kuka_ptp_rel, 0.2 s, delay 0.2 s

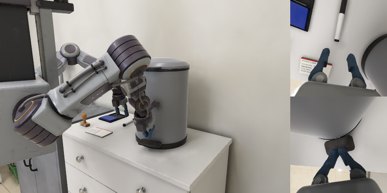R joints 133 26 45 115 37 -4 -36, 429 -106 87, 38 24 -89, 54 -84 0, 0. L joints 132 16 35 93 50 -26 5, 468 204 87, 20 10 -98, 42 -91 -1, 45. Torso joints 640. Base. Camera -5 -752 420, 53 82 -22, 84 -55 -1

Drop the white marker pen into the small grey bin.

L: PTP_REL {A1 -0.11, A2 -0.07, A3 -0.15, A4 -0.40, A5 -0.09, A6 -0.19, A7 -0.21}
